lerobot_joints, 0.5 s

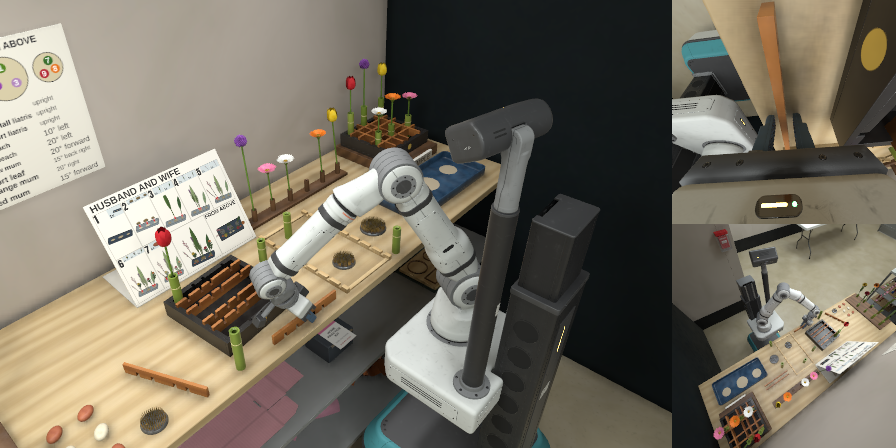R joints -57 25 108 -16 74 -24, 329 309 17, 0 -49 -87, 100 -1 0, 25. Torso joints 296. Base. Camera -425 988 1034, 56 -59 -58, -74 -67 -2
{"j1.pos": -57.2, "j2.pos": 24.5, "j3.pos": 108.1, "j4.pos": -16.0, "j5.pos": 73.5, "j6.pos": -23.8, "grip.pos": 22, "t1.pos": 296.2, "forward.pos": 0.0, "left.pos": 0.0, "turn_left.pos": 0.0}

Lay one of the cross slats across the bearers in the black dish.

{"j1.pos": -57.2, "j2.pos": 24.6, "j3.pos": 108.1, "j4.pos": -16.0, "j5.pos": 73.6, "j6.pos": -23.8, "grip.pos": 0, "t1.pos": 296.2, "forward.pos": 0.1, "left.pos": 0.0, "turn_left.pos": 0.0}
